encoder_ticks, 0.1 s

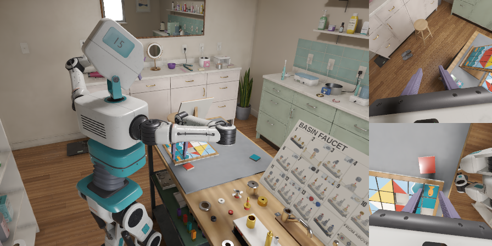R joints 91 60 -101 137 -101 74 20, 327 -174 41, 9 15 -99, -86 51 0, 55. L joints 137 55 -102 101 95 -96 57, 503 321 370, 48 13 -87, 26 -97 0, 55. Torso joints 373. Base. Camera -624 -900 850, 72 52 -45, 59 -81 1
3081,2726,901,3612,902,2885,2273,55,3611,2676,885,3196,3134,954,2701,55,373,0,0,2048

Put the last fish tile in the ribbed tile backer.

3105,2751,915,3615,951,2915,2223,64,3611,2675,885,3196,3134,954,2701,55,373,0,0,2048
